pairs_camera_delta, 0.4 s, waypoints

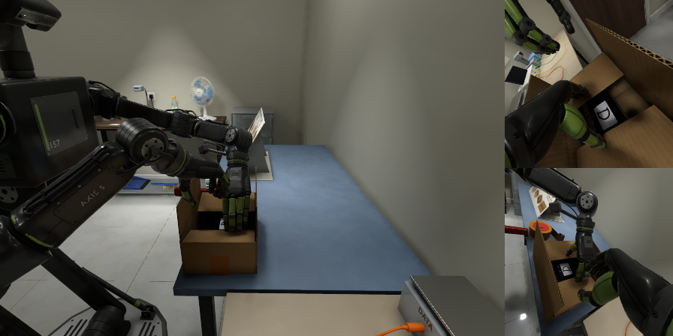R -115 64 616, 1 81 59, 70 -42 57, 40, tips 15 19 125, 21 74 126, 4 74 125, -13 75 121, -28 76 109. L -60 135 753, 0 93 37, 4 -37 93, 96, tips 16 12 123, 21 -106 124, 5 -107 125, -12 -107 122, -28 -102 103. Base. Camera 498, 0 -93 -37

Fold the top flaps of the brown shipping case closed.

R: position x=-46 y=-11 z=+11 rotation rx=-6.7 ry=+12.7 rz=+8.8 grip=+1 thumb thumb_x=+0 thumb_y=+0 thumb_z=+0 index index_x=-1 index_y=+1 index_z=+0 middle middle_x=+0 middle_y=+0 middle_z=+0 ring ring_x=+0 ring_y=+0 ring_z=+0 | L: position x=+0 y=+3 z=+3 rotation rx=+0.4 ry=-0.2 rz=+0.2 grip=-1 thumb thumb_x=+2 thumb_y=-6 thumb_z=+2 index index_x=+0 index_y=+0 index_z=+0 middle middle_x=-1 middle_y=+4 middle_z=+1 ring ring_x=+0 ring_y=+0 ring_z=+0 little little_x=-1 little_y=-2 little_z=-2 | base forward=+0 left=+0 turn_left=+0.0
